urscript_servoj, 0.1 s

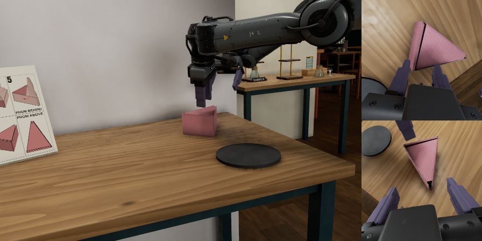R joints 48 -7 70 41 -83 -103 -42, 592 -192 144, 9 70 -71, 99 -12 0, 94. L joints 34 -13 -5 57 -41 -81 51, 598 -14 125, 11 -27 -96, -4 -96 27, 44. Torso joints 546. Base. Camera 255 907 306, 41 -88 -24, -91 -41 -6
servoj([0.8308, -0.1169, 1.2222, 0.7143, -1.4563, -1.7935, -0.7288]) # right
rq_move(0) # right
servoj([0.5962, -0.2356, -0.0879, 0.9909, -0.7108, -1.4089, 0.8837]) # left
rq_move(135) # left
set_torso([0.546])
set_base([0.000, 0.000, 0.0000])

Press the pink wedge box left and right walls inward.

servoj([0.8306, -0.1167, 1.2214, 0.7143, -1.4556, -1.7923, -0.7292]) # right
servoj([0.6254, -0.2401, -0.2835, 0.9401, -0.5383, -1.4196, 1.0003]) # left
rq_move(146) # left
set_base([0.000, 0.000, -0.0004])
